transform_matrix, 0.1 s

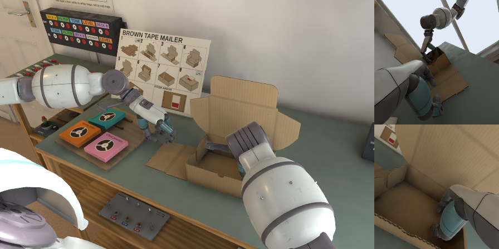R 690 -259 23, 0 1 -100, 99 11 0, 22, tips 20 28 152, 23 86 154, 9 54 91. L 680 56 35, 5 -24 -97, -9 97 -25, 16, tips 24 -33 133, 26 -84 135, 8 -54 93. Base. Camera 56 -500 710, 66 47 -59, 54 -84 -6
right matrix: -0.106 0.994 0.003 0.690 0.994 0.106 0.007 -0.259 0.007 0.003 -1.000 0.023; gripper: 0.022; thumb: 0.020 0.028 0.152; index: 0.023 0.086 0.154; middle: 0.009 0.054 0.091
left matrix: -0.995 -0.087 0.049 0.680 -0.096 0.965 -0.243 0.056 -0.026 -0.246 -0.969 0.035; gripper: 0.016; thumb: 0.024 -0.033 0.133; index: 0.026 -0.084 0.135; middle: 0.008 -0.054 0.093
base: 0.000 0.000 0.000

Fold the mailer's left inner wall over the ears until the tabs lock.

right matrix: -0.106 0.994 0.001 0.690 0.994 0.106 0.006 -0.259 0.006 0.001 -1.000 0.011; gripper: 0.026; thumb: 0.022 0.026 0.153; index: 0.022 0.090 0.155
left matrix: -0.995 -0.091 0.033 0.682 -0.096 0.966 -0.239 0.065 -0.010 -0.241 -0.970 0.014; middle: 0.008 -0.054 0.094
